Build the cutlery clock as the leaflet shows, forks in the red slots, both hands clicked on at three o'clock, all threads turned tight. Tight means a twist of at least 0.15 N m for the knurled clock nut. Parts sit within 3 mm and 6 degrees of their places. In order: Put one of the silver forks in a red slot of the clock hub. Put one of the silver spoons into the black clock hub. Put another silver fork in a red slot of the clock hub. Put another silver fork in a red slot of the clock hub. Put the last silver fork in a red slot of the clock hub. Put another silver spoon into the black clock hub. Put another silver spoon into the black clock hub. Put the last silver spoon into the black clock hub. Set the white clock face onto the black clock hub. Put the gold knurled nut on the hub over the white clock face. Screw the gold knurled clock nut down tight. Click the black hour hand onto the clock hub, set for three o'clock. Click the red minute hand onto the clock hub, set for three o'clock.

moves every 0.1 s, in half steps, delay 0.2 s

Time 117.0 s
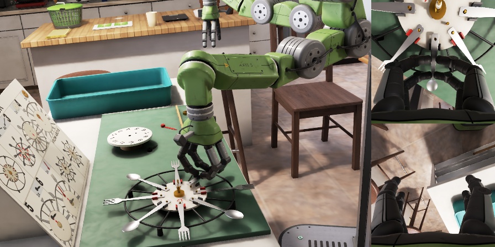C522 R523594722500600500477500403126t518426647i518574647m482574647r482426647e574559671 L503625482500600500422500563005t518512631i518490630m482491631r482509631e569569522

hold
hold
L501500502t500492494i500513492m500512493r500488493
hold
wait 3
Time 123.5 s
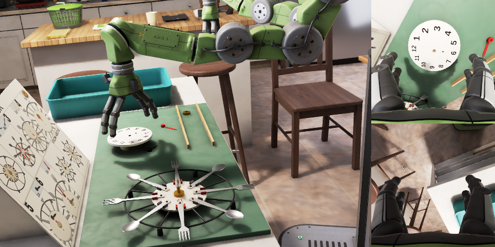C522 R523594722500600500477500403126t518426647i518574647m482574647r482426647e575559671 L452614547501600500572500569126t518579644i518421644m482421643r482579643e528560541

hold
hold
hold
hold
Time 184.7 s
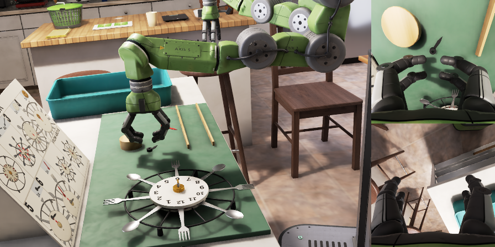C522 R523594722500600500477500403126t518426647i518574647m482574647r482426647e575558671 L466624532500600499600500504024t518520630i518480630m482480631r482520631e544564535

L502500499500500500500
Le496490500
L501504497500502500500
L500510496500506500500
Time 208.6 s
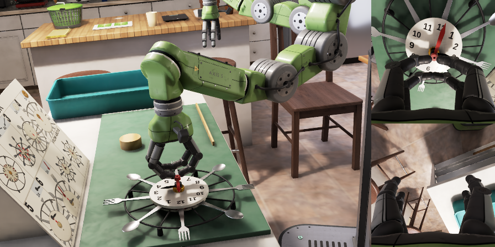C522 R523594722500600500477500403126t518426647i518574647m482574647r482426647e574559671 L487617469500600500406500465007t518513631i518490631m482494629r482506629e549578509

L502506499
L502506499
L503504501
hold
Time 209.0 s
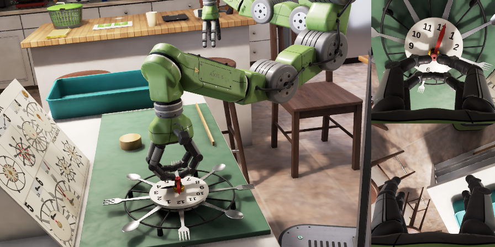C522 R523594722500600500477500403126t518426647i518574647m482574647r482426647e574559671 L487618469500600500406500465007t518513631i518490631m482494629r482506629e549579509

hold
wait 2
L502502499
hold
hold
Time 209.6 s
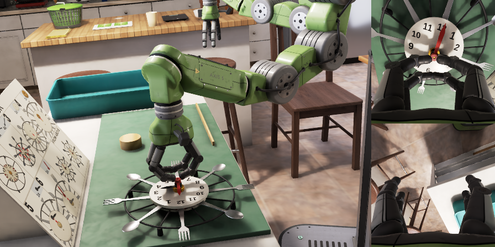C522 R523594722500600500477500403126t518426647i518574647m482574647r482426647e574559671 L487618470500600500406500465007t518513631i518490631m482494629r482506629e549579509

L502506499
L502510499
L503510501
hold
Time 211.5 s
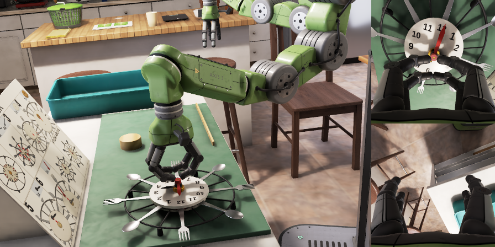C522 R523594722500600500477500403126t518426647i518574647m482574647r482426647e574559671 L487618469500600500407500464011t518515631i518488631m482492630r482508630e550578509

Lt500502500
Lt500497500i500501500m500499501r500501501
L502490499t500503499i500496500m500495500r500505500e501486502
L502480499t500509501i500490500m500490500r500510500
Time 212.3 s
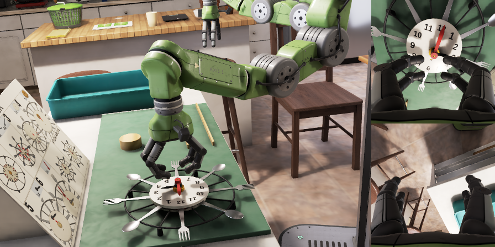C522 R523594722500600500477500403126t518426647i518574647m482574647r482426647e574559671 L487612470500600500407500464043t518530632i518471632m482471632r482529632e549572509

L488404533t500518508i500483507m500483507r500517507
L491418530t500518502i500483502m500482502r500517502
L494442523t500518500i500482500m500482500r500517500
L496462514t500515500i500482500m500482500r500518500
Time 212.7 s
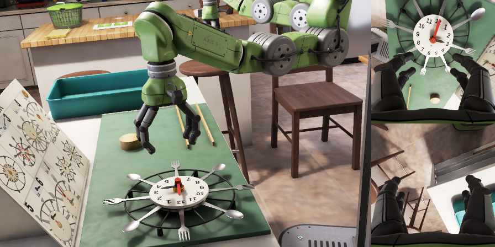C522 R523594722500600500477500403126t518426647i518574647m482574647r482426647e574559671 L485593475500600499407500464087t518551647i518448647m482448647r482552647e547557511

L497480508t501513500i500486500m500487500r500514500
hold
Lt500505500i500498500m500498500
hold
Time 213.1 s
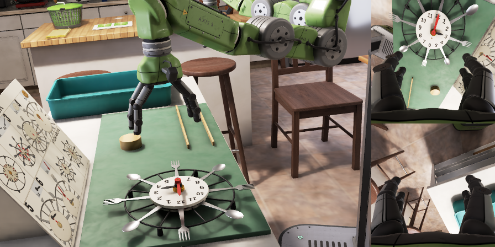C522 R523594722500600500477500403126t518426647i518574647m482574647r482426647e574558671 L483586478500600500407500464126t518571647i518427647m482427647r482573647e547552512

hold
Lt500499500
hold
hold
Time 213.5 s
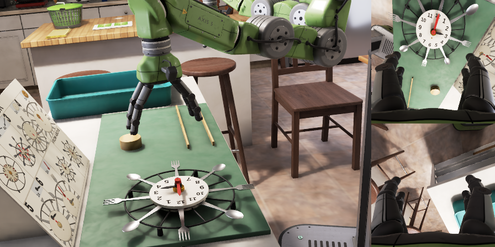C522 R523594722500600500477500403126t518426647i518574647m482574647r482426647e574558671 L484586478500600500407500464126t518575647i518426647m482426647r482574647e547552512

hold
hold
hold
hold
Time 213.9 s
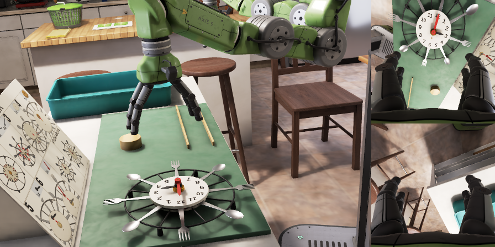C522 R523594722500600500477500403126t518426647i518574647m482574647r482426647e574558671 L483586478500600500407500464126t518574647i518426647m482426647r482574647e547552512

hold
hold
hold
hold
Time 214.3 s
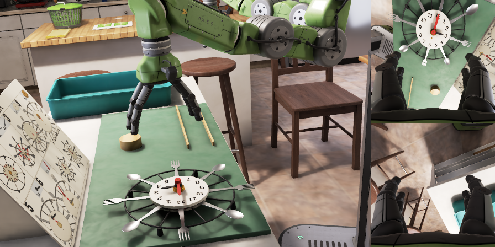C522 R523594722500600500477500403126t518426647i518574647m482574647r482426647e574558671 L483586478500600500407500464126t518574647i518426647m482426647r482574647e547552512

done
